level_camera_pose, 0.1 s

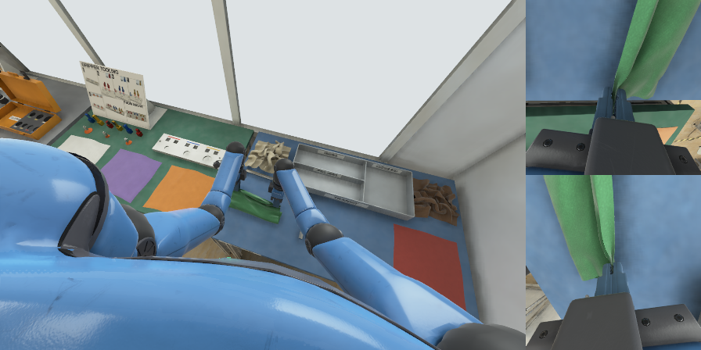R 63 854 354, -8 96 -26, 30 27 91, 3. L -128 855 439, -8 96 -25, -31 -27 -91, 8. Base. Camera 896, 0 86 51, 100 0 0
R516714338492596474530527591003 L468714360492596475469473409008 B500500500

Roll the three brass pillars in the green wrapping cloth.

R516714338492596474530527591000
